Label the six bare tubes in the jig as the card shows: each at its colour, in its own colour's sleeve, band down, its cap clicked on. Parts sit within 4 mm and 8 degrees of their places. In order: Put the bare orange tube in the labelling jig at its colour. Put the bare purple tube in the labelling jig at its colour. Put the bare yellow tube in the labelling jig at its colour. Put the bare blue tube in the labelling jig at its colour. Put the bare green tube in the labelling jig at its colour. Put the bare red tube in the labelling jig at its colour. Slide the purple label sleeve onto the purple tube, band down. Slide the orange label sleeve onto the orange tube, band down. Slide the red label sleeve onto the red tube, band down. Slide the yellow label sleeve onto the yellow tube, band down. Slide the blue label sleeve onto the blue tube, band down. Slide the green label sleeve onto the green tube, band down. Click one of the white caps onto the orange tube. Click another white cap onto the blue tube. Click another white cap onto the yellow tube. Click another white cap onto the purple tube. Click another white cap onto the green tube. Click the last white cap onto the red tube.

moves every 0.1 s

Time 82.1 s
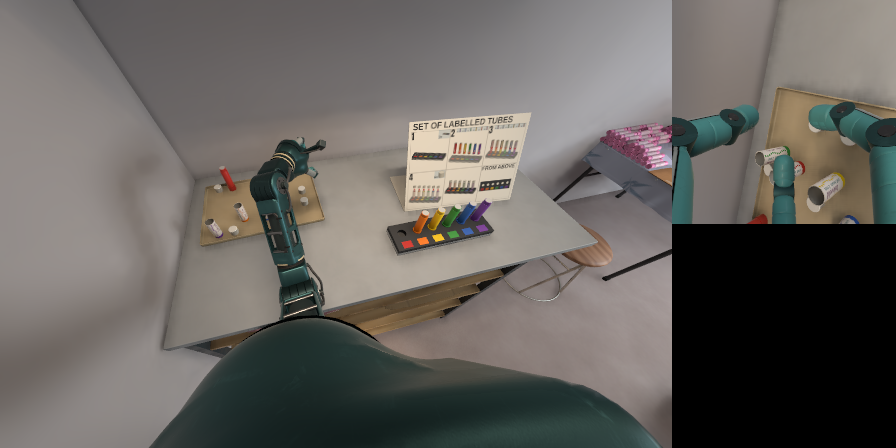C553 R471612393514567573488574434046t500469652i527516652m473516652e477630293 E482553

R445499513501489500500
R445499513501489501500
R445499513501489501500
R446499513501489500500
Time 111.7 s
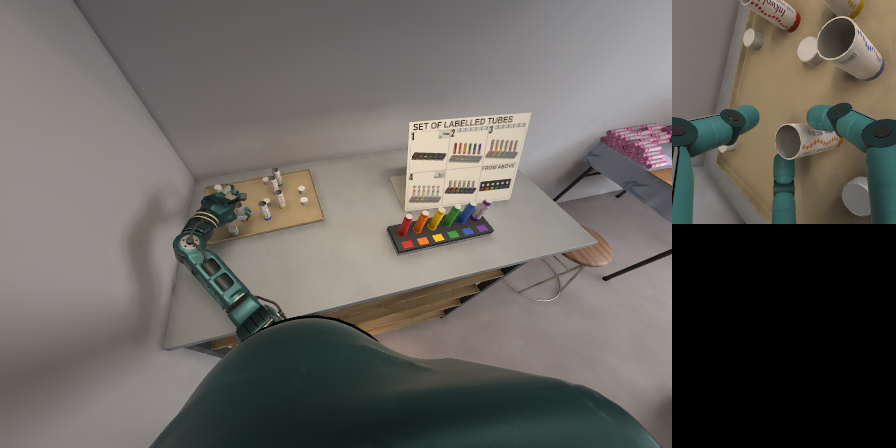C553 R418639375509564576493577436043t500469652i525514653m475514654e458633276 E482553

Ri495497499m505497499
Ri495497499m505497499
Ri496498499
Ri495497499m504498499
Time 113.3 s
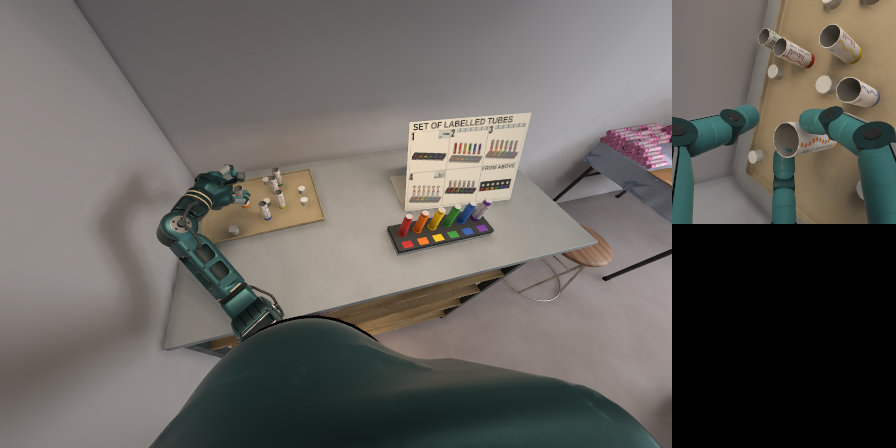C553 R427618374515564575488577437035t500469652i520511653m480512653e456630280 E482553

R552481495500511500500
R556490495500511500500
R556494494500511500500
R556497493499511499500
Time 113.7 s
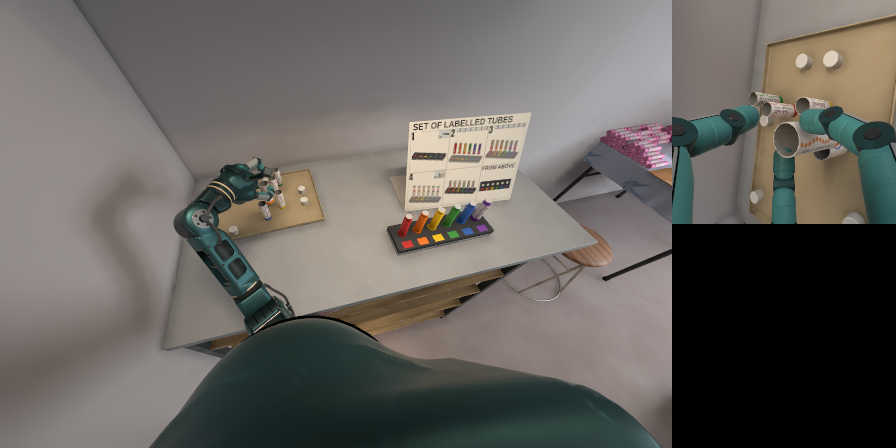C553 R449612371526564572478577440035t500469652i520511653m480512653e462632281 E482553

R556497494500512499500
R556497494500512500500
R556496494500511500500
R556496494500511500500
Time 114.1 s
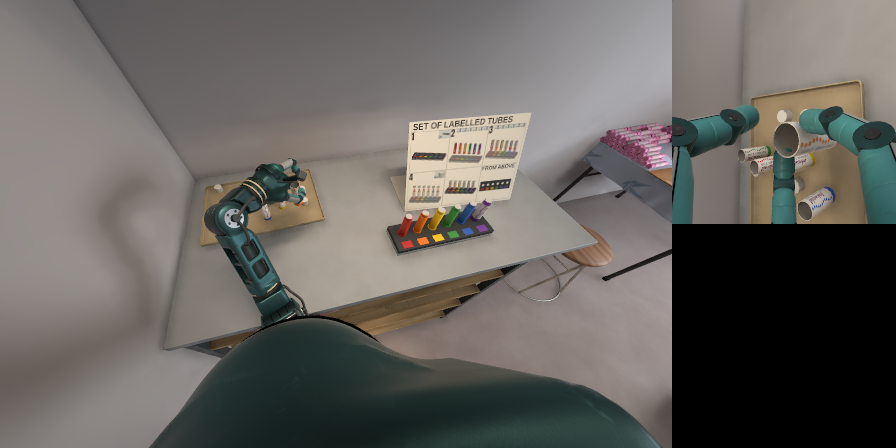C553 R473611368537564567469576444035t500469652i520511653m480512653e470635281 E482553

R557496494500512499500
R556496494500512499500
R556496494500511500500
R556497494500511500500
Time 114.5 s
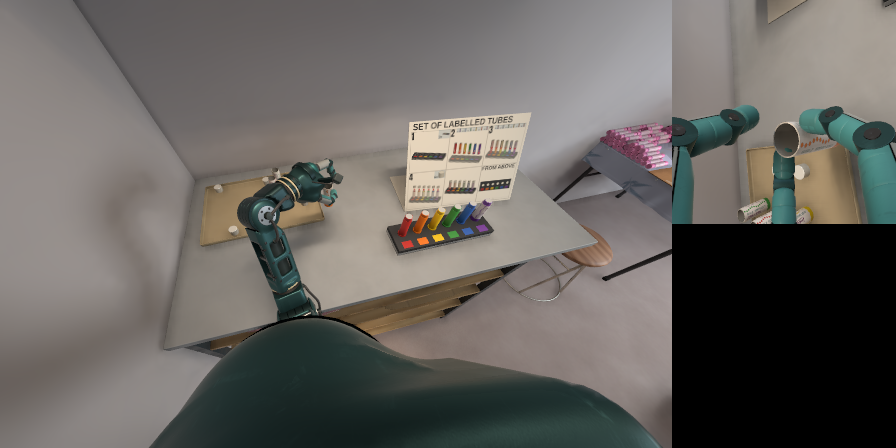C553 R497609365547564560461577449035t500469652i520511653m480512653e478637282 E482553

R556497494500511500500
R556496494500511499500
R557496494500512499500
R556496494500512500500
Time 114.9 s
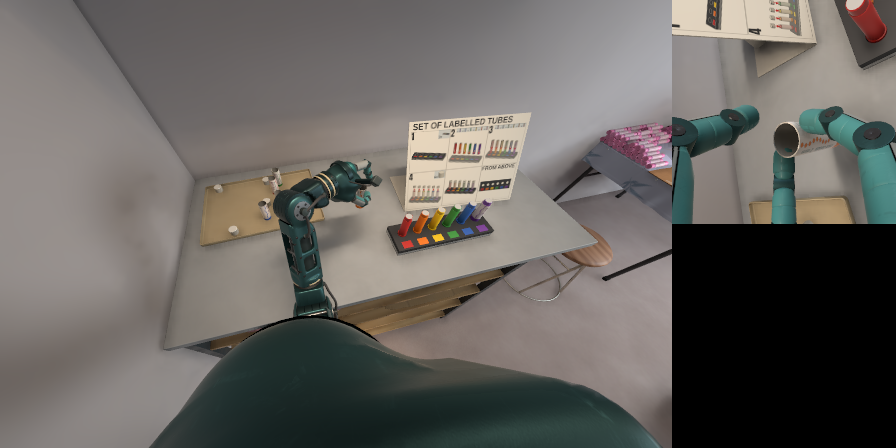C553 R520608362556564552453577456035t500469652i520511653m480512653e487637285 E482553

R556496495500511500500
R556496495500511500500
R556496494500511499500
R556496494500511499500
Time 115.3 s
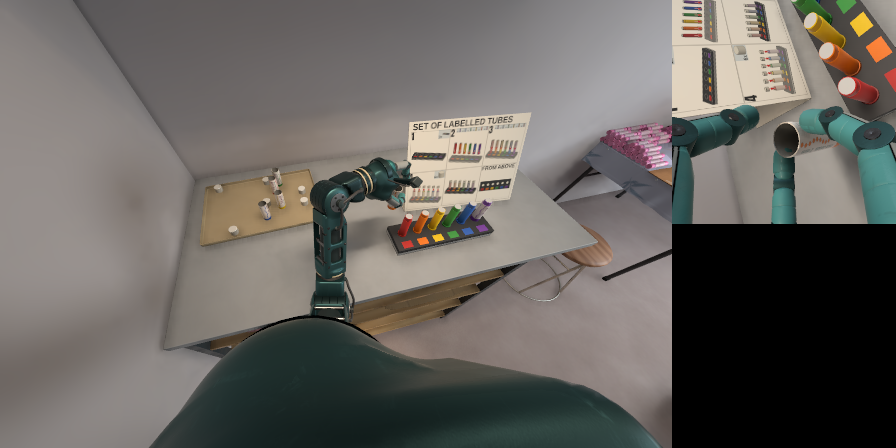C553 R544606359564565542446576464035t500469652i520511653m480512653e496635288 E482553

R554496494500511500500
R548497495500509500500
R538501496500507500500
R523506497
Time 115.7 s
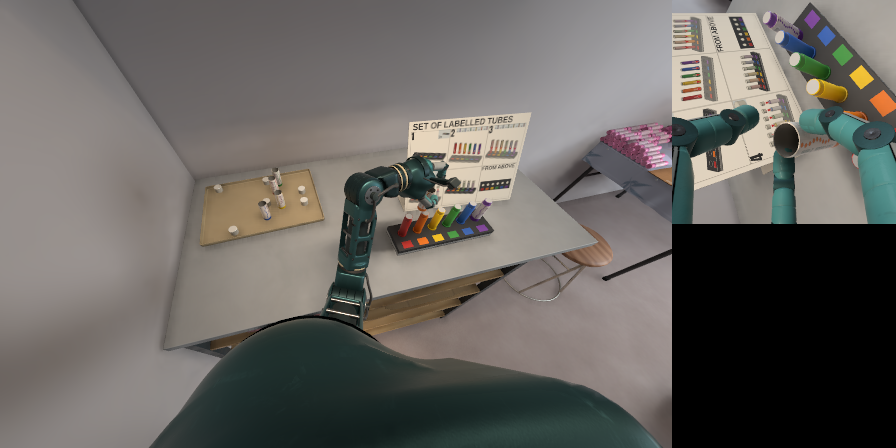C553 R564606357568565533442576471035t500469652i520511653m480512653e505632291 E482553

R510509498501502499500
R503508499
hold
hold
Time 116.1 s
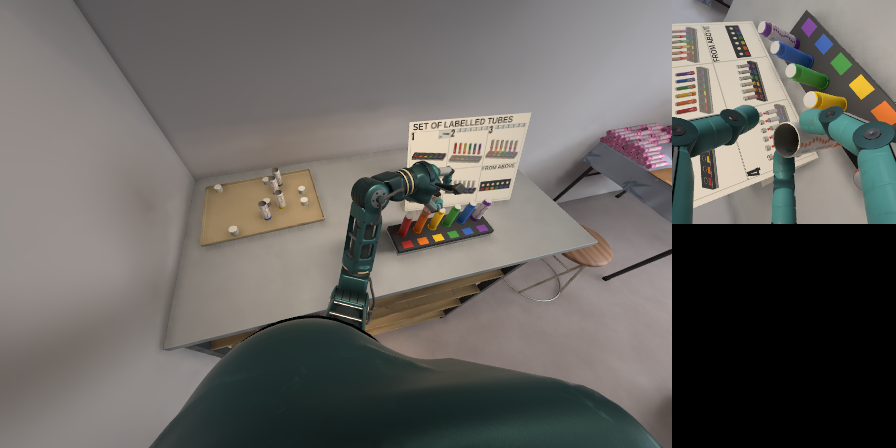C553 R567608356569564533442577473035t500469652i520511653m480512653e506634289 E482553

hold
R499501501
R498503502
R498506502
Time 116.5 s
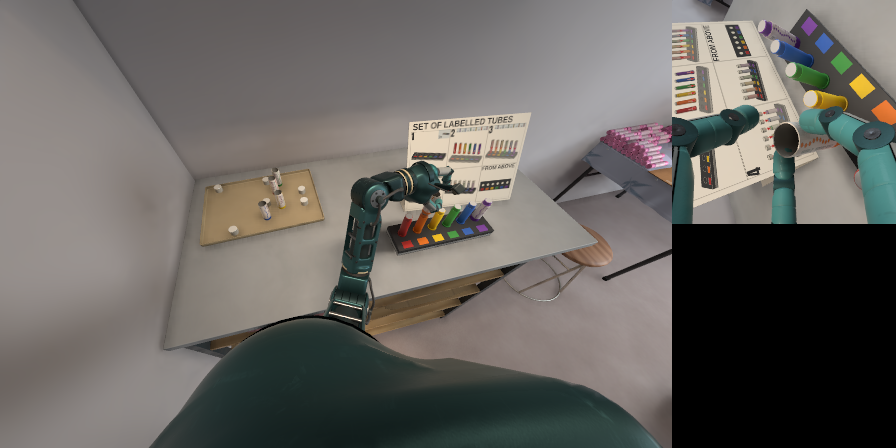C553 R567609356569564533442577473035t500469652i520511653m480512653e505634289 E482553

R500508501
R500509500
R500509499
R500511499
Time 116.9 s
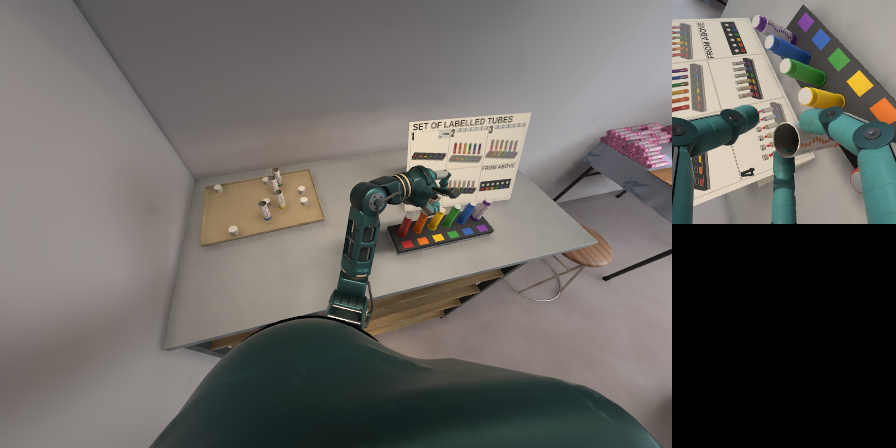C553 R567613357569564533442577473035t500469652i520511653m480512653e505635287 E482553

R500514500
R500519500
R500523500
R500526499
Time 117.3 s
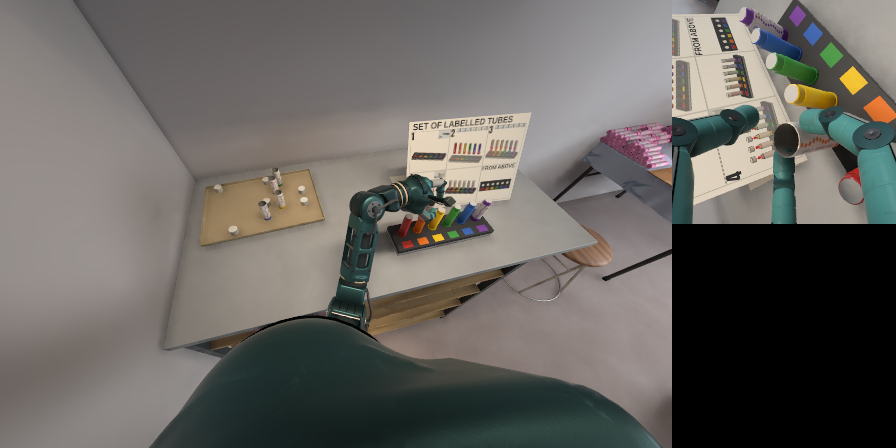C553 R567620357569564533442577473035t500469652i520511653m480512653e504638283 E482553

R500527499
R500525499
R500521500
R500514500
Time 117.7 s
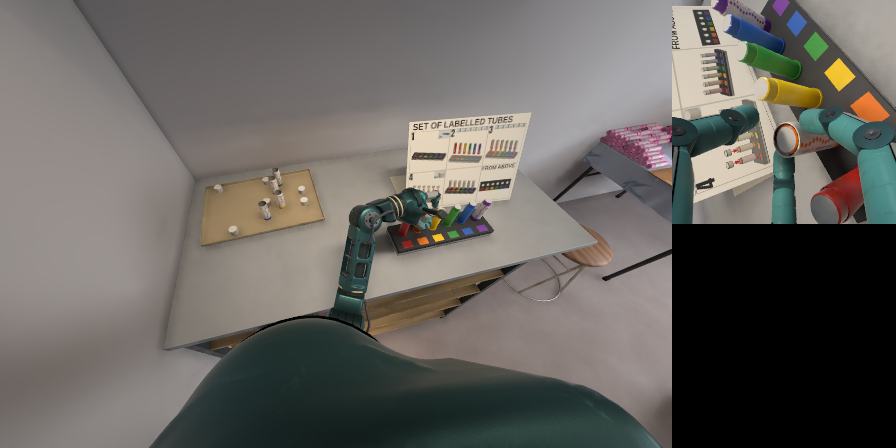C553 R567630356569564533442577472035t500469652i520511653m480512653e502640277 E482553

R500508500
R500504500
hold
hold
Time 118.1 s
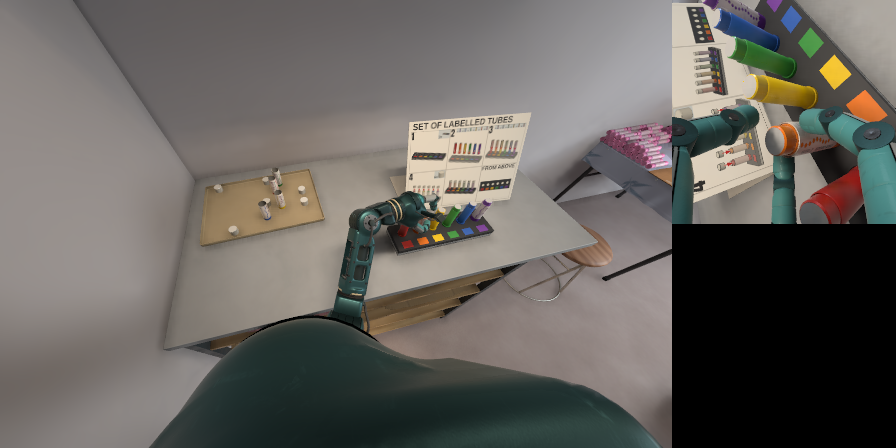C553 R567633356569564533442577472035t500469652i520512653m480512653e502641276 E482553

hold
Ri499500500m501500500
hold
Rt500499500i501500500m499500500
Rt500498500i501501500m499501500
Rt500497500i502501499m498501499
R499498500t500496500i502501500m497501500
R498490499t500498500i503501500
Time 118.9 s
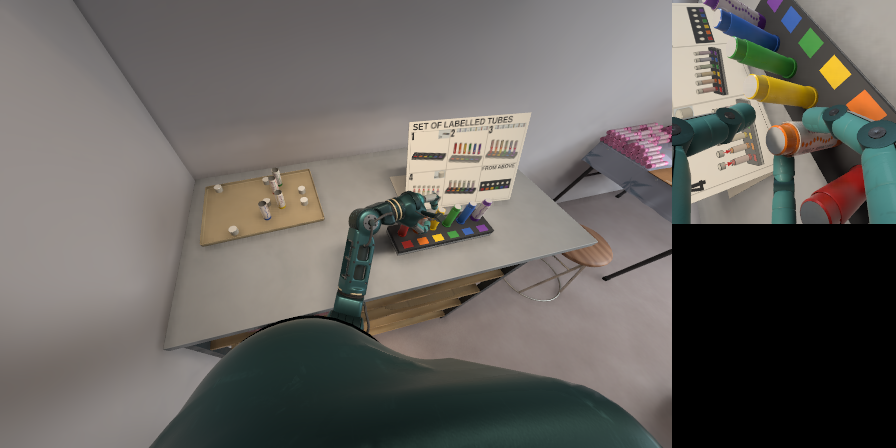C553 R566632356569564533442577472042t500465652i523513653m477513653e502641277 E482553

R494482499t500501500i505503500m495503500
R482476498t500503500
R468474496499499500500t500503500i503502499m497502499
R456477494499498500500t500502500
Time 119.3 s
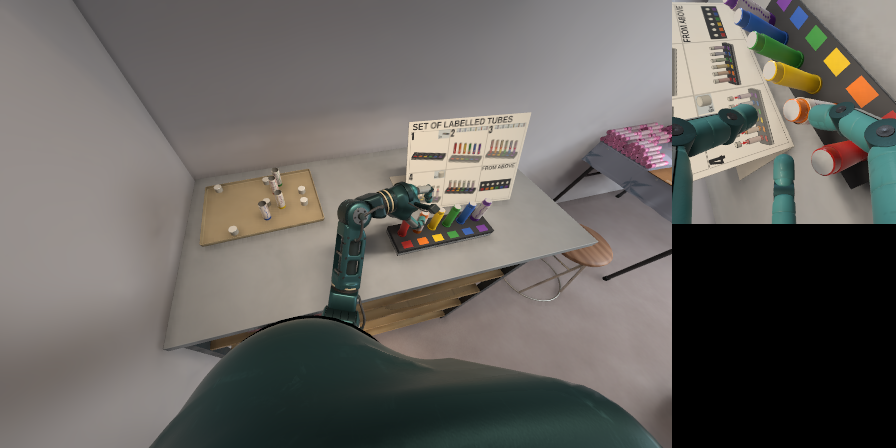C553 R557622355569564533442577472046t500468652i527516653m473516653e500639279 E482553

R450483493500497500500
R447486493500496500500
R447487493500495500500
R446488494500494501500
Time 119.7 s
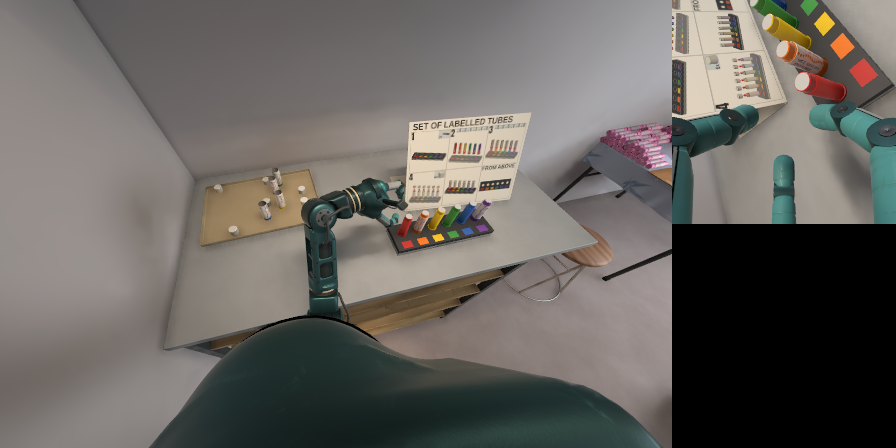C553 R535616353567564538444577468047t500468652i527516652m473516652e492640279 E482553

R446488496499493501500
R446488500499492500500
R447488505500491500500
R448489512500490500500
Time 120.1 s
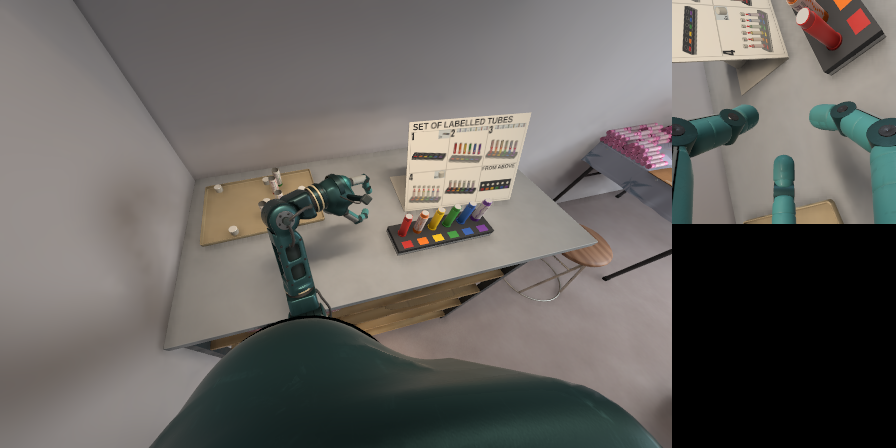C553 R513611354562564546449577462047t500469652i527516652m473516652e483639280 E482553

R450490517500489500500
R452491523500488500500
R454491528500487501500
R456491531500486501500
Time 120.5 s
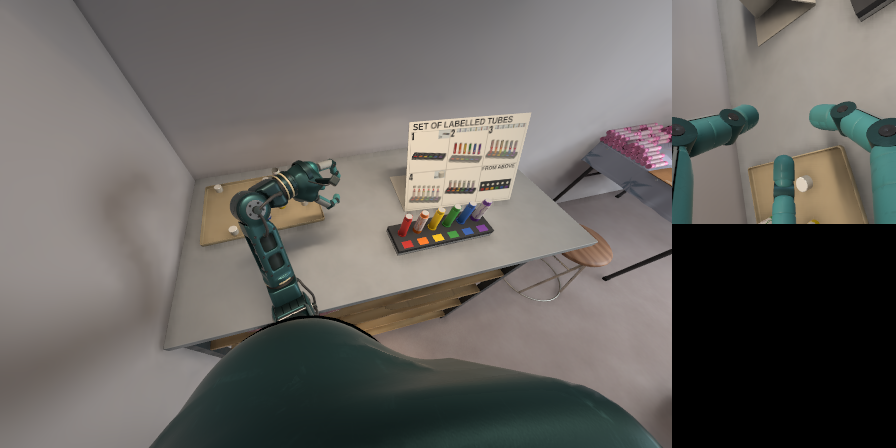C553 R493607364553564555456577453047t500469652i527516652m473516652e474634285 E482553

R457492533500485501500
R458493533500484500500
R458492533500483500500
R458492533500483500500
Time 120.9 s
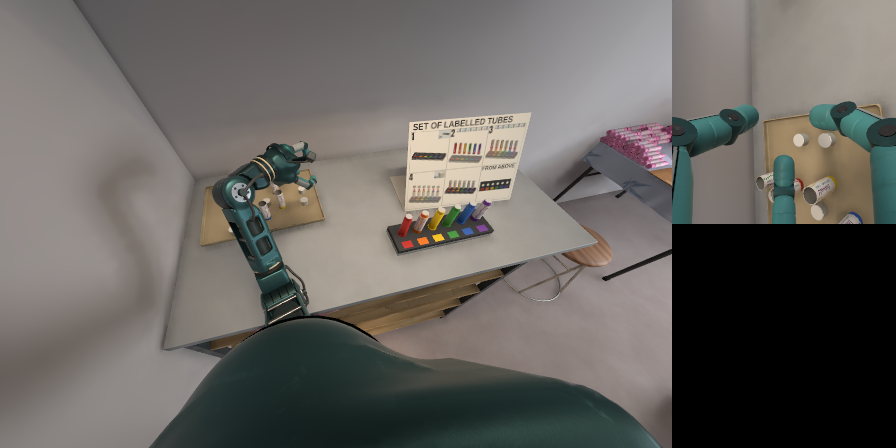C553 R475604378540565565467576444047t500469652i527516652m472516652e469629290 E482553

R458492533501482501500
R459492533501481501500
R460493533500480501500
R461496533500480500500
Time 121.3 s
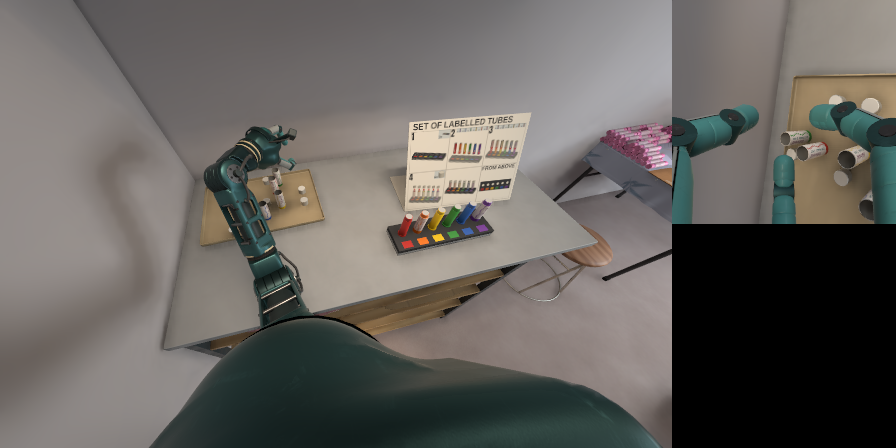C553 R458601393521565573483576437047t500469652i527516652m472516652e465623296 E482553

R462502531501480500500
R465513529501481501500
R470525526500482501500
R479540519500484501500
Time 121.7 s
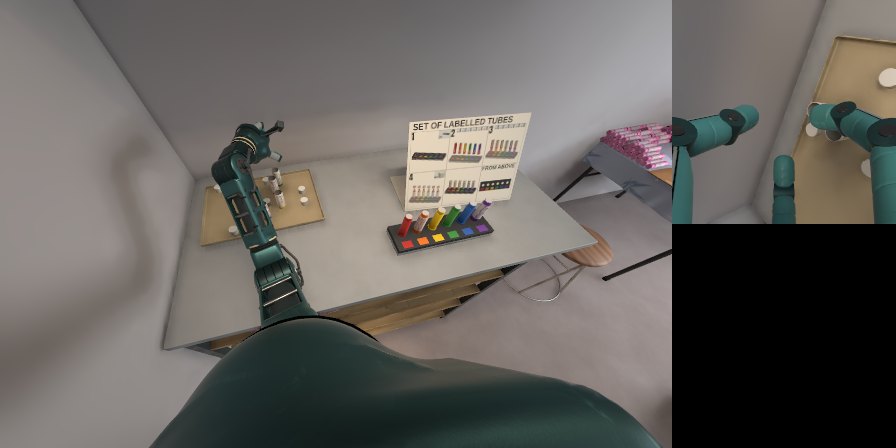C553 R443608404502565576499576435047t500469652i527516652m472516652e466620300 E482554

R487549511501486501500
R495550505501490501500
R500543501500494500500
R501532500500497500500
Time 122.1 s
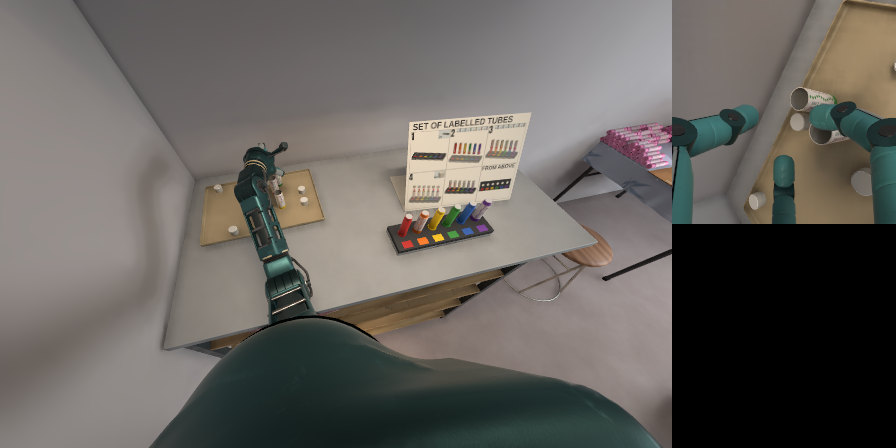C553 R441626406492565576507576435047t500469652i527516652m472516652e471626295 E482553

R500521500
R500510500
hold
hold
hold
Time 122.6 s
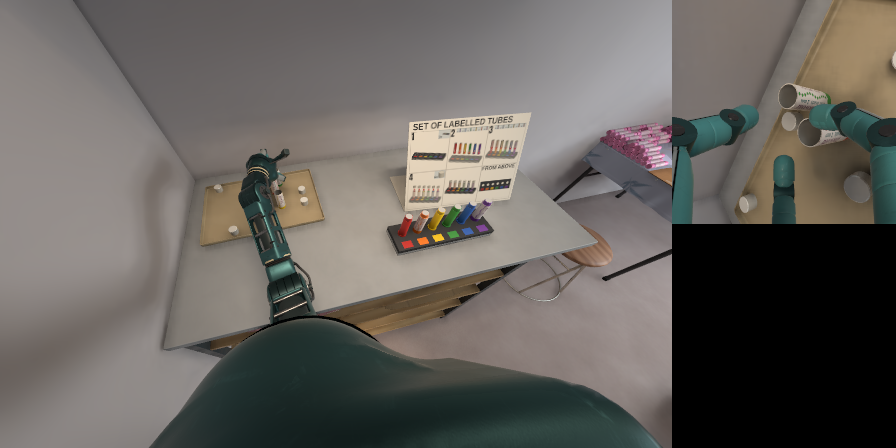C553 R440630406492565576507576436047t500469652i527516652m472516652e472628294 E482553

R501507502
R501514503
R501519503
R500518503
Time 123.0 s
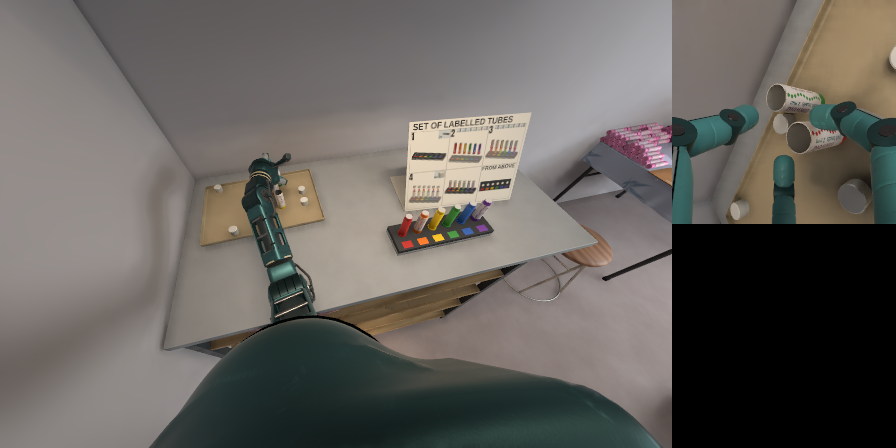C553 R441636407492565576507576436047t500469652i527516652m472516652e472628293 E482553

R500514502501500500500
R500508501
R500504500
hold
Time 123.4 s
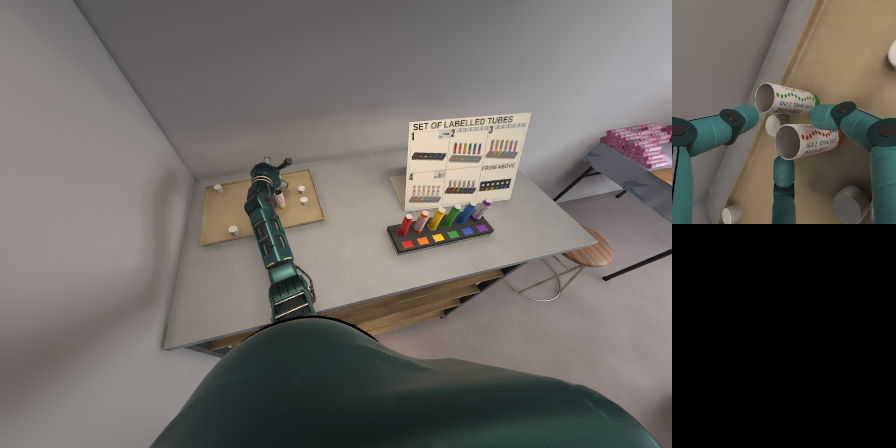C553 R441639408492564576507577436047t500469652i527516652m472516652e472629293 E482553

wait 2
Ri497498501m503498501
hold
Ri497498501m503498501
Ri496498500m504497500
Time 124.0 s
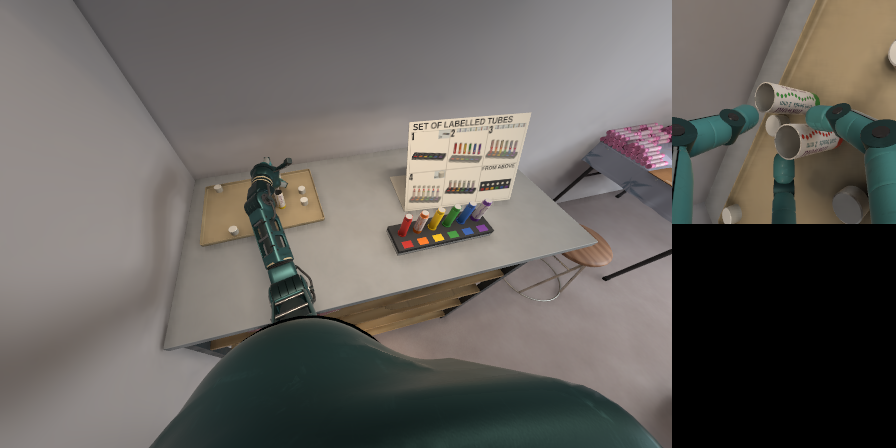C553 R441639408492564576507577436042t500469652i524514653m475514653e472629293 E482553

Ri495497499m505497499
Ri495497499m505497499
hold
Ri496498499m504498499
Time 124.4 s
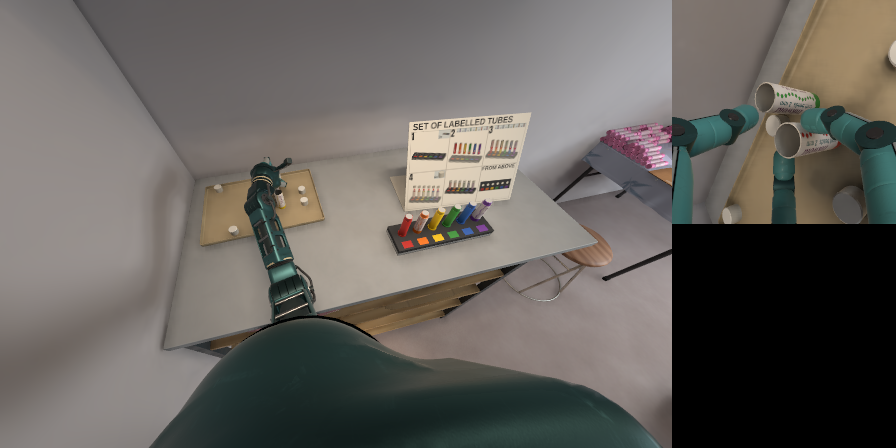C553 R441639408492564576507577436037t500468652i521512653m479512653e472629293 E482553

Ri495497499m505497499
hold
Ri494497498m506497498
Ri493496497m507496497
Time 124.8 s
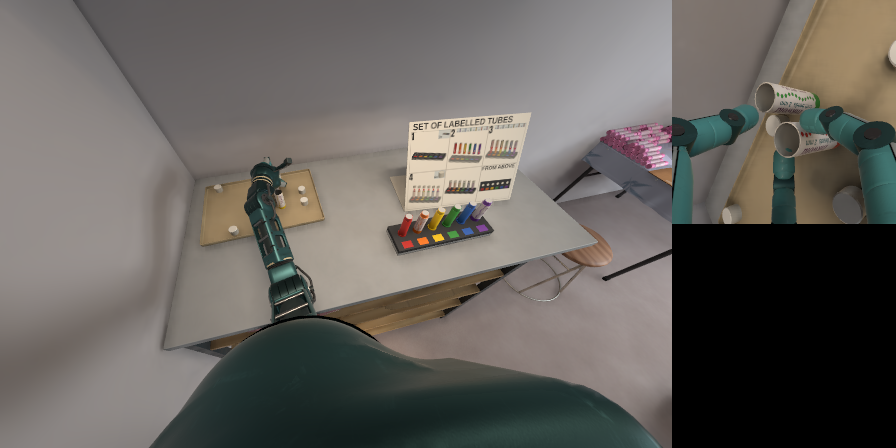C553 R441639408492564576507577436036t500469652i520512653m480512653e472629293 E482553

R501499499
R503492498500501500500
R509484496500502500500
R522482490500505500500
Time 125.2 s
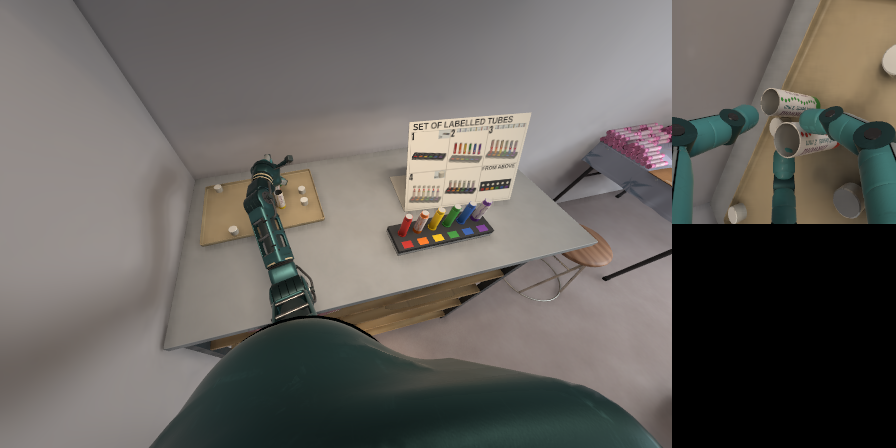C554 R443635406493564577506577436035t500469652i520512653m480512653e473629293 E482553

R535484483500509500500
R544486478499512500500
R549486477500513500500
R551487477500514500500
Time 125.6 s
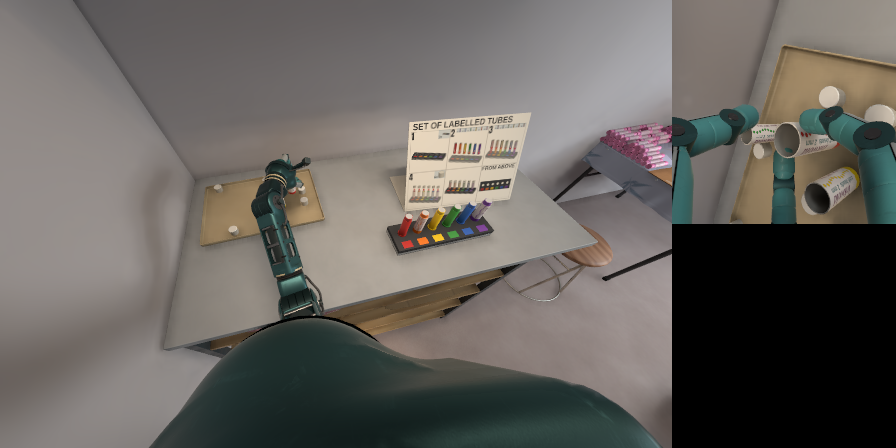C553 R462629397505564577495577436035t500469652i520512653m480512653e477634287 E482553

R551487477500514499500
R551486476499514499500
R551487476499515500500
R551487476500515500500
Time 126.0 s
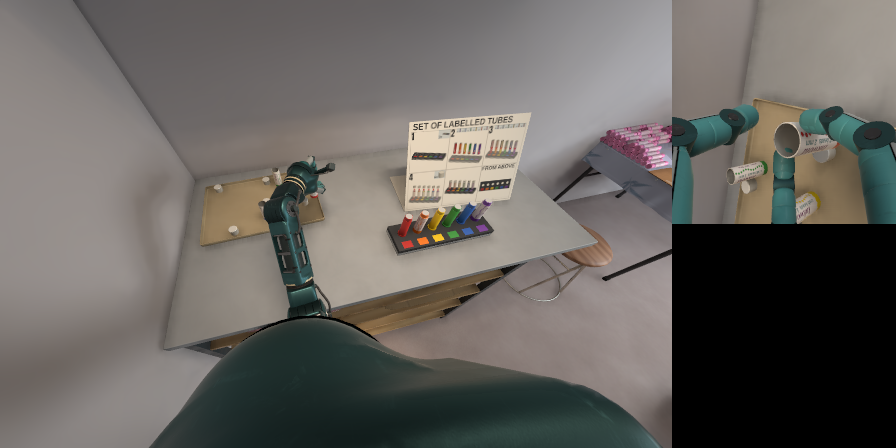C553 R483623387520564574482576438035t500469652i520512653m480512653e482638282 E482553

R551487477500515500500
R551487477500514499500
R550486477500514499500
R550486476499514500500
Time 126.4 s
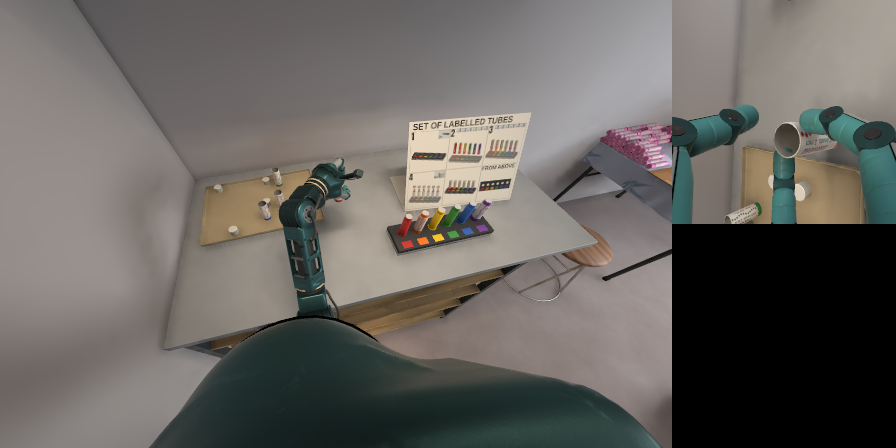C553 R504618377535564569471577443035t500469652i520512653m480512653e487639280 E482553

R551486476499515500500
R551487477500515499500
R550487477500514499500
R550487477500514500500
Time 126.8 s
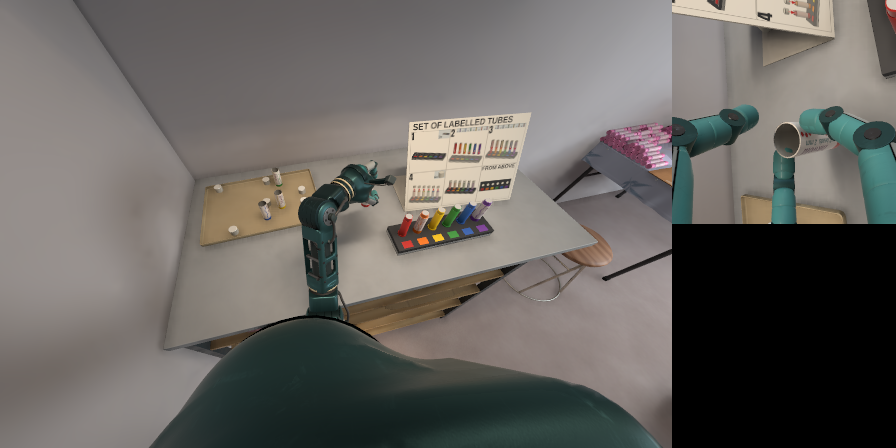C553 R526612367548564560460577450035t500469652i520512653m480512653e492639280 E482553

R550486477500514500500
R550486477499514500500
R549487478499514500500
R542489481500512499500
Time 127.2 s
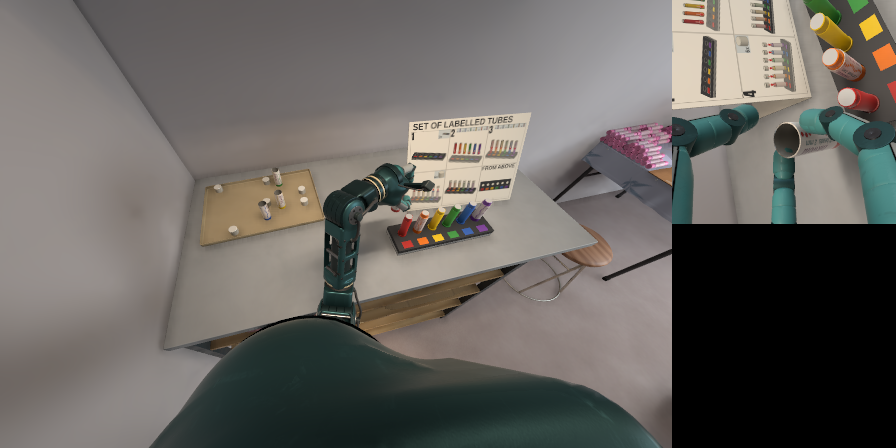C553 R546607357558565549450576458035t500469652i520512653m480512653e498638284 E482553

R533494485500509499500
R520502490500505499500
R510508495
R503507498500501500500
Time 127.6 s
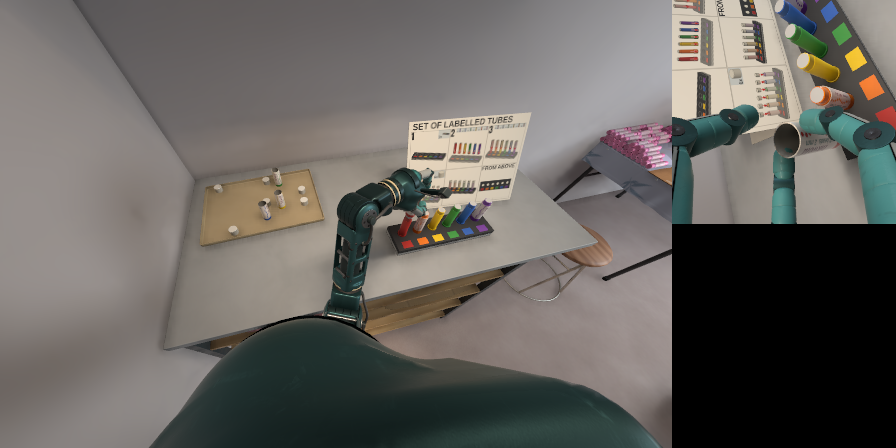C553 R554608353561564546449577461035t500469652i520512653m480512653e502638282 E482553

R500503500
hold
hold
R500502500
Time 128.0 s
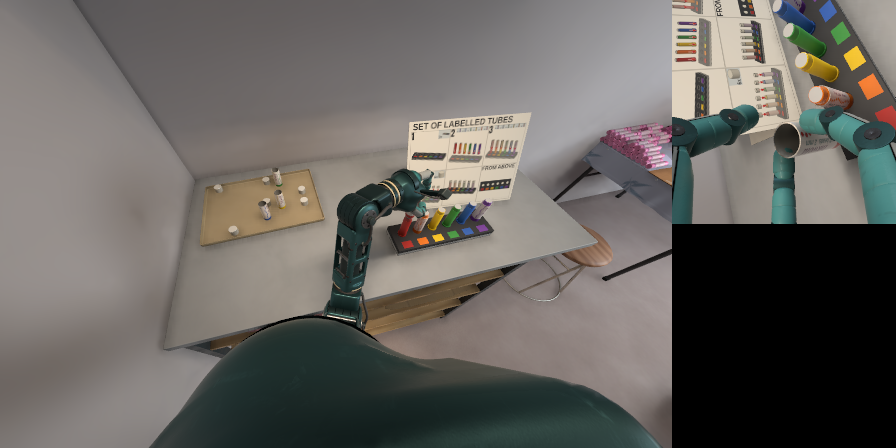C553 R554608353561564545448576461035t500469652i520512653m480512653e502638282 E482553

R500504501
R500506501
R499507500
R499508500
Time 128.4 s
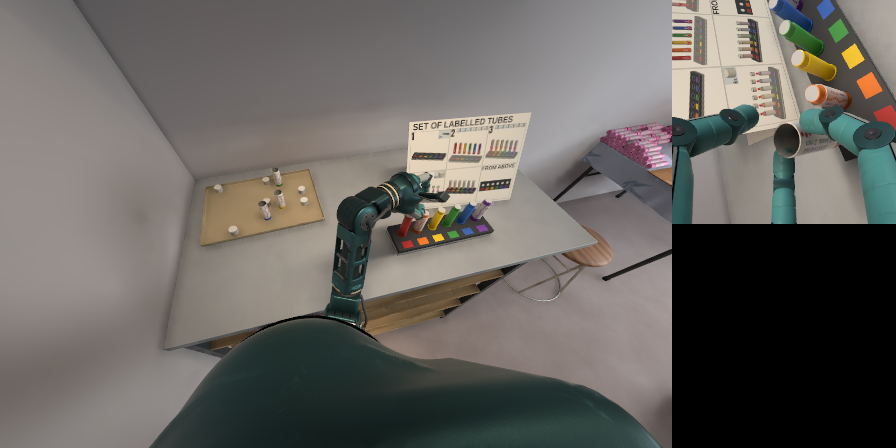C553 R554611353561564545448576461035t500469652i520512653m480512653e501639280 E482553

R500509500
R500512500
R500514500
R500518500
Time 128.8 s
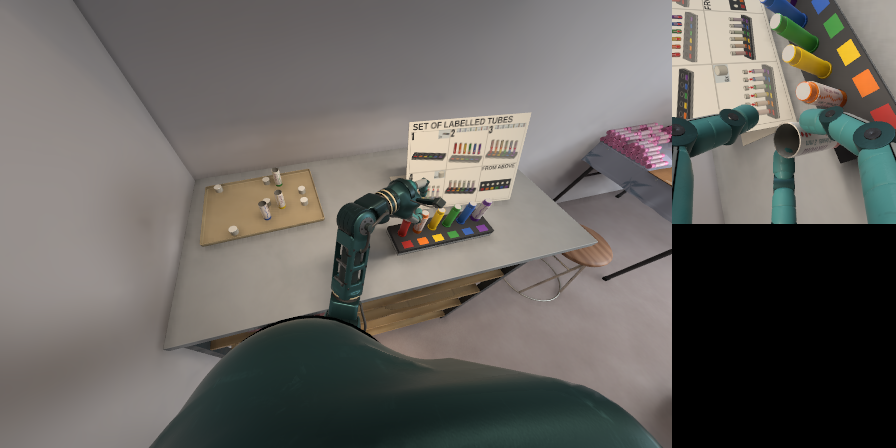C553 R554616353561565545448576461035t500469652i520512653m480512653e501641277 E482553

R500523500
R500527500
R499527500
R499525499
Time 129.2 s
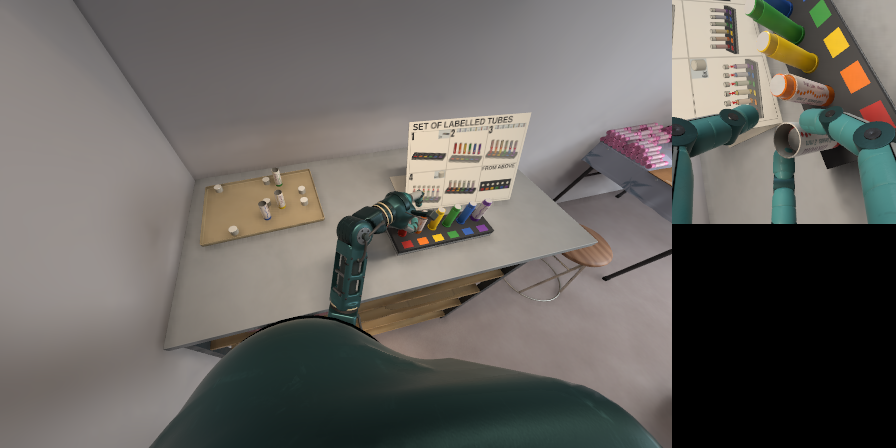C553 R554627353561564545448576461035t500469652i520512653m480512653e499643270 E482553

R500520500
R500514500
R500509500
hold
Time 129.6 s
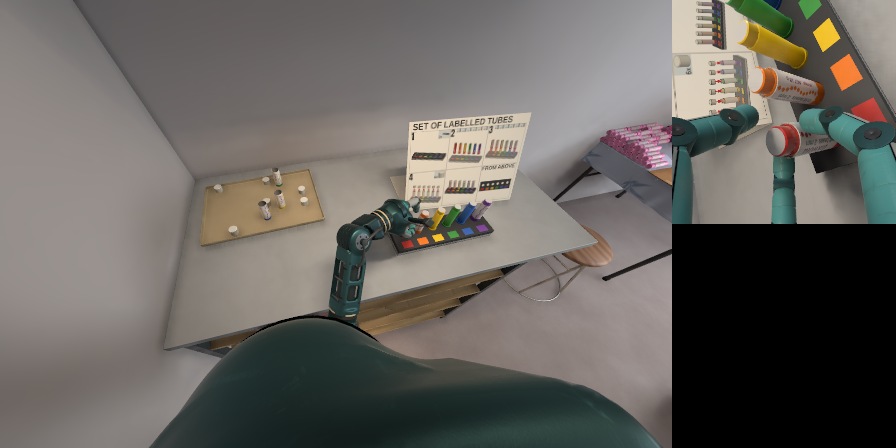C553 R554633353561565545448576461035t500469652i520511653m480512653e498645266 E482553

hold
hold
Ri497498499m501500500
Ri499500500
Rt500499500i501501500m499500500
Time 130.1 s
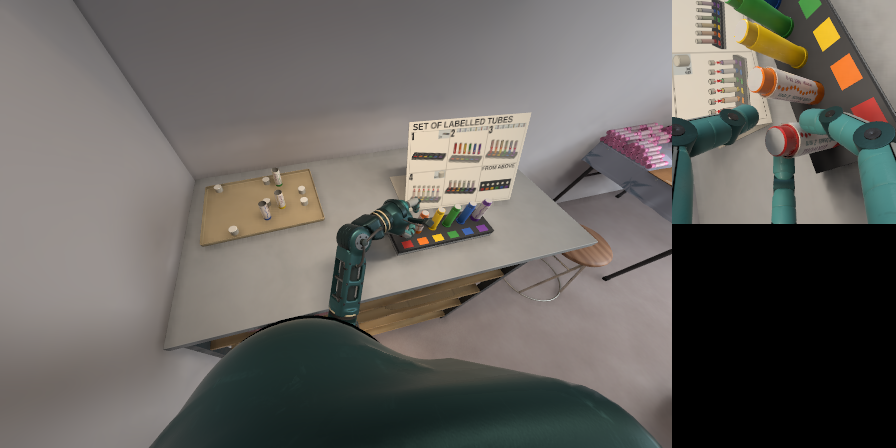C553 R554632353561564545448576461036t500468652i520512653m479512654e498645266 E482553

Rt500498500i502501500m499501500
Rt500497500i502501500
R500499500t500496500i502501500m498501500
R497493499t500499500i502501500
R492486497500499500500t500501500i505503499m495503499
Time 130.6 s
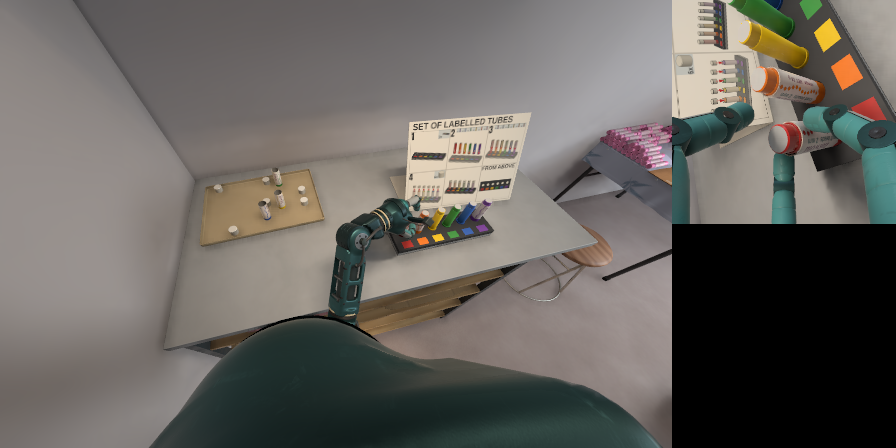C553 R553631353561564546448576461042t500465652i523513653m477513654e498645266 E482553

R479487493500497500500t500503500
R467492489499496500500t500503500
R456497485499494501500
R450499484499493501500
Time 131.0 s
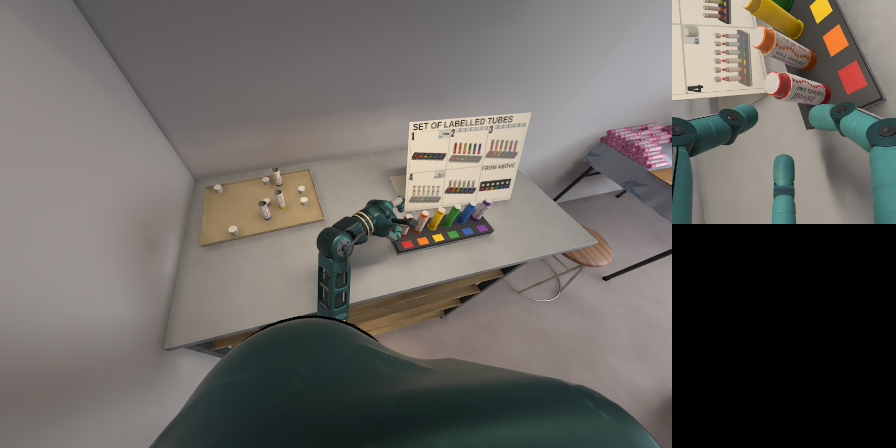C553 R538628348558565549451576457046t500468652i527516652m473516653e495645263 E482553

R448500484499492501500
R447500487499492501500
R447500492499492502500
R446499499499492502500
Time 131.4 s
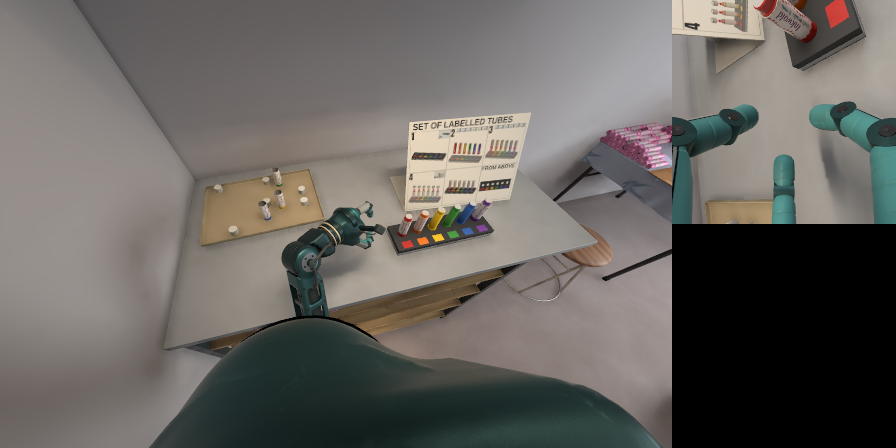C553 R516627344551566555455575451046t500468652i527516652m473516653e491647257 E482553

R447500507499492501500
R448500515499492501500
R451500523498492501500
R453500529498492501500
